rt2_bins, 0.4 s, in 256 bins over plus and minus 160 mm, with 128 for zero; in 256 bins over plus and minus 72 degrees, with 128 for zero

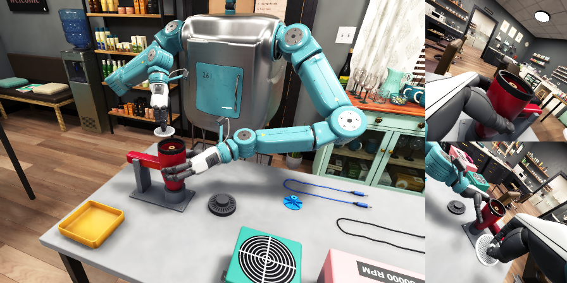R 365 -65 195, 0 1 -100, 86 51 0, 1, tips 15 35 124, 16 57 126, 6 45 62. L 455 43 134, 21 -92 -34, -97 -23 0, 72, tips 15 -1 126, 24 -87 125, 6 -88 125. Base. Camera 873 420 518, -75 -44 -48, -51 86 1

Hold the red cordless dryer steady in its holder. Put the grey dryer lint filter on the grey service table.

0 115 113 55 128 128 124 254 128 128 128 128 128 128 128 128 128 128 128 128 128 128 128 103 128 128 128 128 128 128 128 128 128 128 128 128
